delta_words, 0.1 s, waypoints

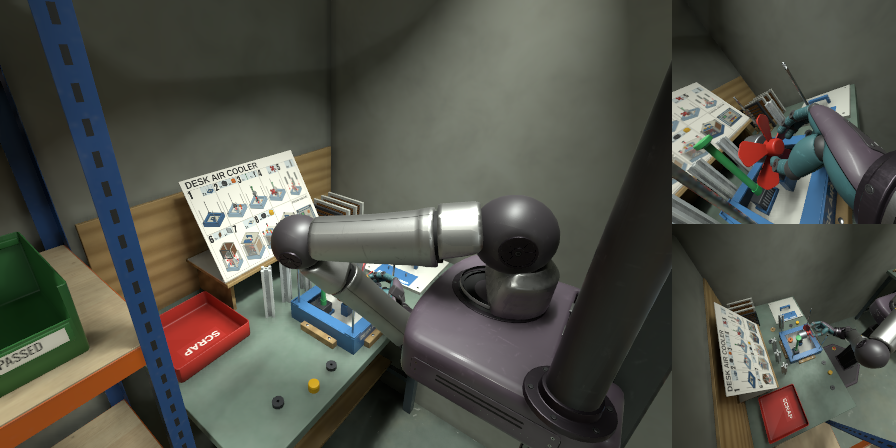R 92 594 796, -73 26 63, 61 -18 77, 38, tips 15 20 124, 24 73 125, 6 73 125, -10 40 66, -22 39 59. Base. Camera 735, 0 46 89, 100 -1 0

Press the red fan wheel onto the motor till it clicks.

R right 3 up 2 near 17 tipaway 10 ccw 4 tipright 13 open 1t500500500i500501500m500500500r500500500l500500500 B500500500
